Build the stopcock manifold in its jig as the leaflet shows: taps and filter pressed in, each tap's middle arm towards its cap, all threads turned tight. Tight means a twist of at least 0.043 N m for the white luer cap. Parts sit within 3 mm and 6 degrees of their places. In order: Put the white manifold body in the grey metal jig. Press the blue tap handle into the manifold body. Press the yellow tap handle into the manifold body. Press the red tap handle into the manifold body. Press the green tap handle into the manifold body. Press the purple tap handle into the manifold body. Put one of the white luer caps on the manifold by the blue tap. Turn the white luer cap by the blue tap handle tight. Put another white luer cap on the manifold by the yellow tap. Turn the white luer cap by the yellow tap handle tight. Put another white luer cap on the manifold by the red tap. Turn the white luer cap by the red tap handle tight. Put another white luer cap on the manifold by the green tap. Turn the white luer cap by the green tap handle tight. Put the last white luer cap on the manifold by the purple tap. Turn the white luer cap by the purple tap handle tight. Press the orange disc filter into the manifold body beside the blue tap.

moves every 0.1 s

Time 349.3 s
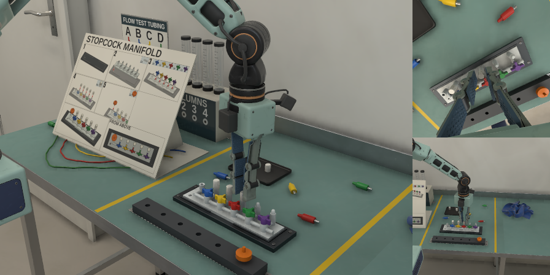C524 R513611450500600500552500415022e445488466

R499489501500497500500
R499480503500491500500
R496485510500474500500
R493497516500456501500
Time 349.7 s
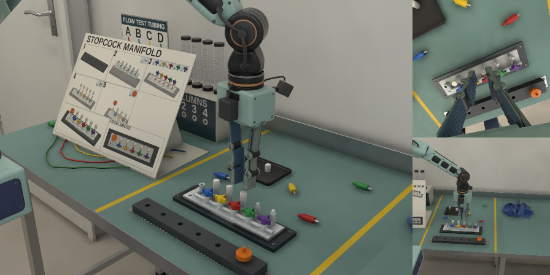C524 R512606452500600500567500426022e442484464

R492502519500447501500
R492502520500444500500
R491503520501444500500
R491504520501443501503
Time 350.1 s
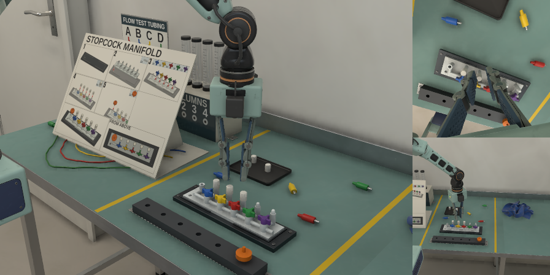C524 R508607461500600500600500497022e441480460

R492503520500443500500
R492503520500444500500
R491503520501443501500
R492503519501444501500
